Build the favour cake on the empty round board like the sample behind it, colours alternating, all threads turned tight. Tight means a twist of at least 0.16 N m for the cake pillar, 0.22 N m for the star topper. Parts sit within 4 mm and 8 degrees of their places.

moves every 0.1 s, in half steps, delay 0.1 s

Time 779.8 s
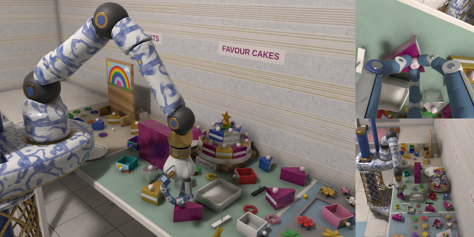C521 R503638442500600500444500583012t500486646i512507646m488507646e455516470

R500496500
R500476500
R499450504500502500500
R499426521500506500500
R501412542500514500500
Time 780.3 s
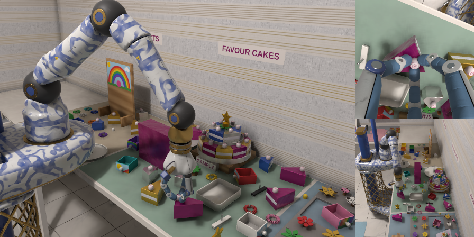C521 R503633442500600500444500583012t500486646i512507646m488507646e453513471

R501420571499524501500
R502432596499532501500
R504440609500536500500
R504440612501536501500
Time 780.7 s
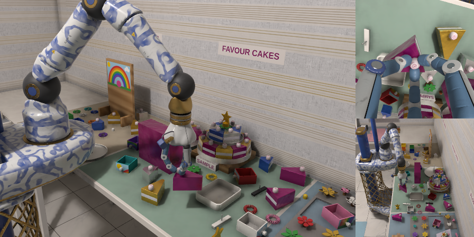C521 R503617456500600499458501591012t500486646i512507646m488507646e445503482

R504442609501536501500
R502442610501536501500
R501442609500536500500
R504444609500536500500
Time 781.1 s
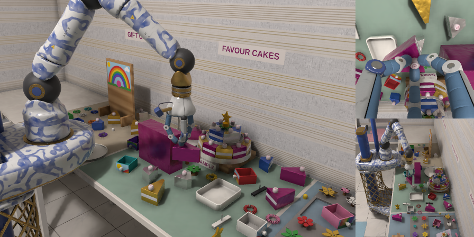C521 R504603482500600499486501599012t500486646i512507646m488507646e435496497

R505450613501538501500
R505462616501538501500
R504480617500540500500
R504494620500542500500
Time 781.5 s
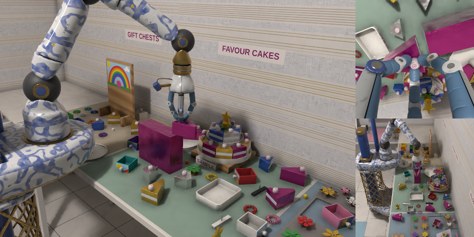C521 R505594506500600499513501599012t500486646i512507646m488507646e431495505

R504502626503542500500
R505506624501540499500
R504512623501540499500
R503516622500542500500e510530565
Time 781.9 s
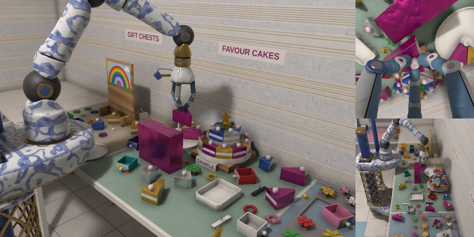C521 R505594529500600499539501592012t500486646i512507646m488507646e433497514

R503516622500542500500e510536568
R504516623501540499500e511540566
R504518623501540499500
R504518620501540499500
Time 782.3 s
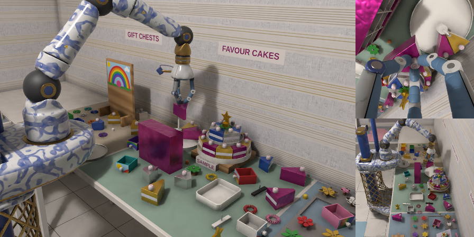C521 R506597555499600498564502577012t500486646i512507646m488507646e435505528

R505518622501538499500
R505520622501534499500
R504532614501520499500
R504548600503510500500
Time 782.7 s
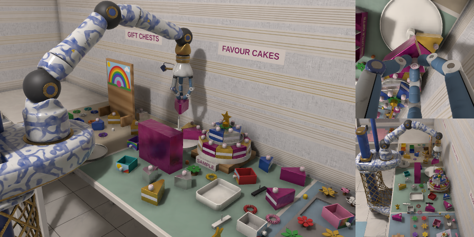C521 R506602583499600498583502555012t500486646i512507646m488507646e440522544

R503572569
R504588537
R503576514
R503552506
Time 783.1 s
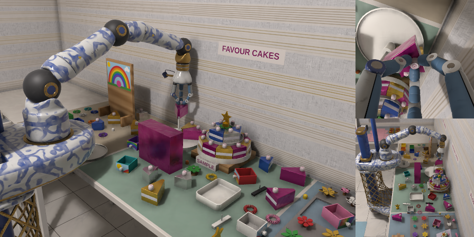C521 R506615596499600498585502553012t500486646i512507646m488507646e443533550

R501526501
hold
hold
hold
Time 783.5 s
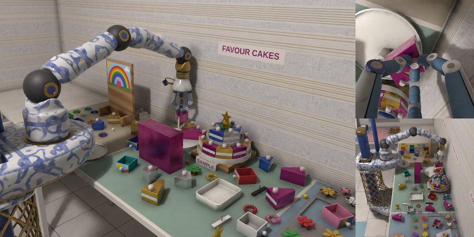C521 R507622597499600499584501553012t500486646i512507646m488507646e445537551

hold
R501506496
R501514493
R500526494
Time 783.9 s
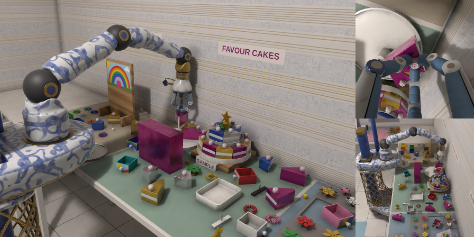C521 R507623596499600499584501554012t500486646i512507646m488507646e445537551

R500538497
R500542500
R500536500
R500522497
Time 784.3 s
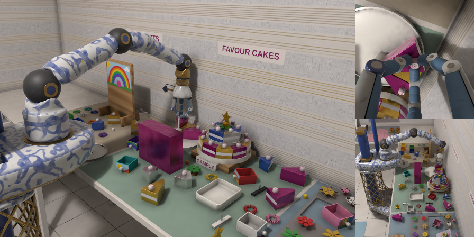C521 R507631596499600499584501554012t500486646i512507646m488507646e446539551

R503510494
R503506497
R501506499
R500508500
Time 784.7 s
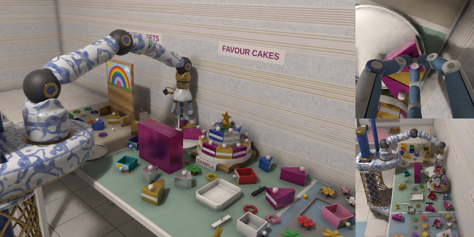C521 R507633595499600499585501553012t500486646i512507646m488507646e446541552

R501508501t500506497i492495495m508495495
R501506501t500502499i497498499m503498499
R500504500t500499500i501500500m499500500
Rt500499500i501501500m499501500
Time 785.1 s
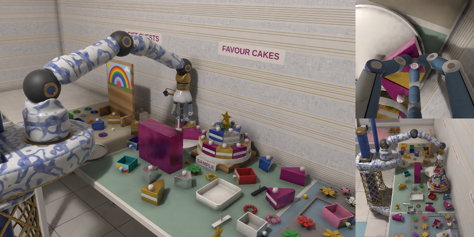C521 R508635596499600499584501553013t500485646i513507646m487507646e447542552

R500500500t500498500i501501500m498501500
R500498500t500498500i502501500m498501500
Rt500496500i504502500m496502500
Rt500496500i504502500m496502500
Ri503502500m497502500
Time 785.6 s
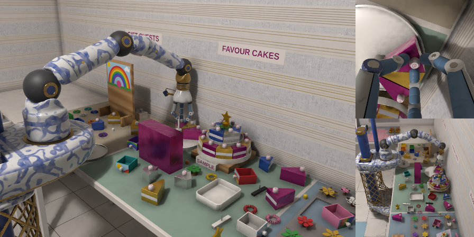C521 R507635595499600499584501553021t500481646i516509646m484509646e447542552

R500496500
R498476496t500499500
R498450487500498500500t500497500i503502500m498502500
R492428462500492500500
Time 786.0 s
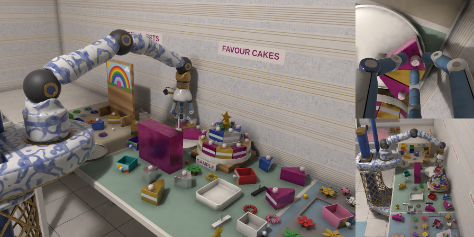C521 R507630594499600499584501554027t500478646i519511646m481510646e446538551

R486420434500486500500
R481422410500482500500m499501500e465400455
R479432394500478500500
R476450386499476501500
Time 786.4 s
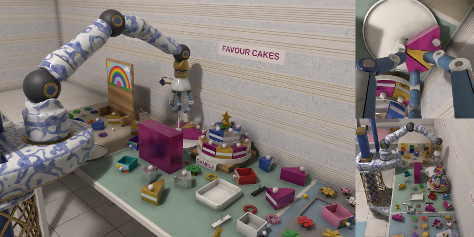C521 R505616580500600500578500562032t500476646i521512647m480512646e441523544

R475462379499474501500
R475468376499474501500
R475470376497474500500
R475474373497472500500
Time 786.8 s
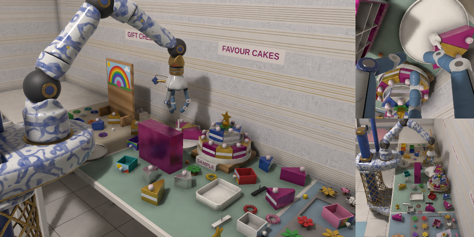C521 R499607552501600500564499577032t500476646i521512647m480512646e433503527

R476480372499472501500
R475488370499472501500
R475496373499474501500
R473498372499474501500
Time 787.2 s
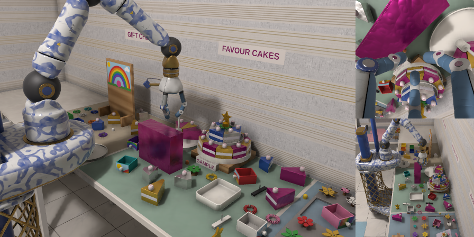C521 R495605529501600501550499587032t500476646i521512647m480512646e429496516

R476500372499474501500
R476500372499472501500
R476502375499474501500
R475516379497474500500
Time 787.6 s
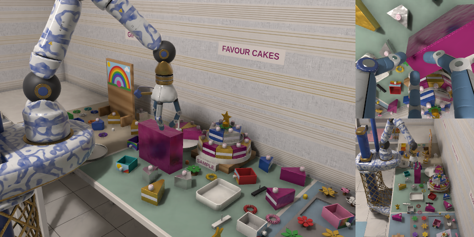C521 R489605502500600501532499595032t500476646i521512647m480512646e425492504

R476532383497476500500
R478550390499478501500
R481564396499482501500
R481568401497488500500
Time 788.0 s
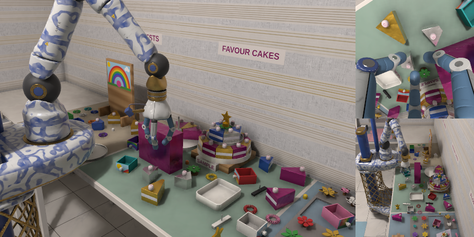C521 R484615476500600501514499599032t500476646i521512647m480512646e430493493

R483562414499494499500
R486548434
R492532456
R497516477
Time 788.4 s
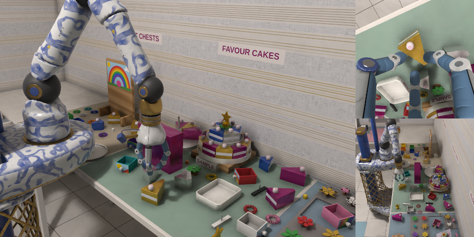C521 R481625461500600500512500599032t500476646i521512647m480512646e438498486

hold
R500500500
hold
R501502501
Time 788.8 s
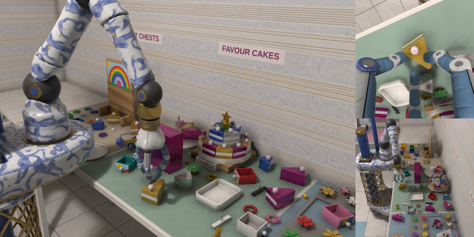C521 R481626460500600500512500599032t500476646i521512647m480512646e438498485

R503514500
R501528499t500502500i498499500m501499500
R501540499t500503499i496498499m503498499
R501542499t500501500i498499500m501499500
